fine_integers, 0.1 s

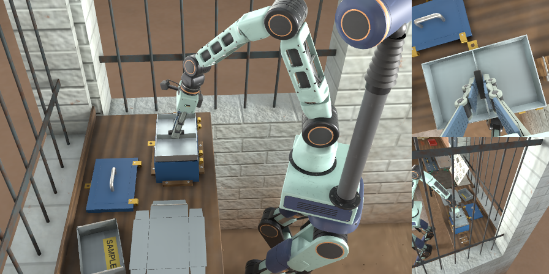R 502 -23 140, 26 9 -96, 34 -94 0, 13. Base. Camera 44 1088 1186, 22 -71 -67, -96 -30 -1
50188,-2323,14005,-30173,-5277,-4310,1347,0,0,0

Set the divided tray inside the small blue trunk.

50187,-2323,13505,-30169,-5271,-4324,11,9,4,0
